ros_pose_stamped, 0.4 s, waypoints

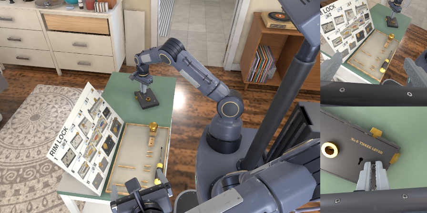R 501 -506 37, 0 0 -100, 87 -49 0, 7. L 369 276 391, 32 -80 -50, -89 -43 11, 110. Base. Camera 290 564 948, 7 -72 -69, -99 -12 3
right_pose: {position: {x: 0.5009, y: -0.5058, z: 0.0366}, orientation: {x: -0.864, y: -0.503, z: 0.000, w: 0.001}}
right_gripper: {position: 0.0072}
left_pose: {position: {x: 0.3694, y: 0.2759, z: 0.3914}, orientation: {x: 0.749, y: -0.437, z: 0.394, w: 0.306}}
left_gripper: {position: 0.1100}
base: {forward: 0.0000, left: 0.0000, turn_left: 0.000}

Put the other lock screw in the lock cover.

right_pose: {position: {x: 0.5008, y: -0.5052, z: 0.0417}, orientation: {x: -0.864, y: -0.503, z: 0.000, w: 0.002}}
right_gripper: {position: 0.0222}
left_pose: {position: {x: 0.3664, y: 0.2486, z: 0.3850}, orientation: {x: 0.749, y: -0.445, z: 0.388, w: 0.302}}
left_gripper: {position: 0.0700}
base: {forward: 0.0000, left: -0.0001, turn_left: 0.000}
